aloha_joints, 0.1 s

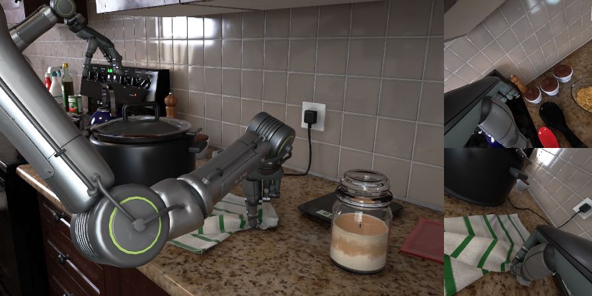R joints 20 21 88 46 -79 -41, 641 -294 19, 0 0 -100, 67 74 0, 0, tips 18 45 149, 20 60 149, 8 52 79, -11 48 71, -25 48 64. L joints 34 52 98 48 -91 16, 688 496 307, 0 0 -100, -100 0 0, 114, tips 18 13 147, 25 -124 148, 5 -124 149, -15 -125 145, -33 -123 122. Torso joints 928. Camera 37 -846 403, 66 71 -26, 73 -68 0
[0.588, 0.901, 1.715, 0.837, -1.588, 0.272, 1.00, 0.018, 0.013, 0.147, 0.025, -0.124, 0.148, 0.005, -0.124, 0.149, -0.015, -0.125, 0.145, -0.033, -0.123, 0.122, 0.347, 0.366, 1.535, 0.805, -1.371, -0.718, 0.00, 0.018, 0.045, 0.149, 0.020, 0.060, 0.149, 0.008, 0.052, 0.079, -0.011, 0.048, 0.071, -0.025, 0.048, 0.064, 0.928]

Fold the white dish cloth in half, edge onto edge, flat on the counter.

[0.587, 0.902, 1.716, 0.838, -1.588, 0.273, 1.00, 0.018, 0.013, 0.147, 0.025, -0.124, 0.148, 0.005, -0.124, 0.149, -0.015, -0.125, 0.145, -0.033, -0.123, 0.122, 0.399, 0.350, 1.579, 0.764, -1.489, -0.729, 0.00, 0.020, 0.067, 0.141, 0.023, 0.043, 0.142, 0.008, 0.052, 0.077, -0.012, 0.049, 0.068, -0.025, 0.047, 0.063, 0.928]
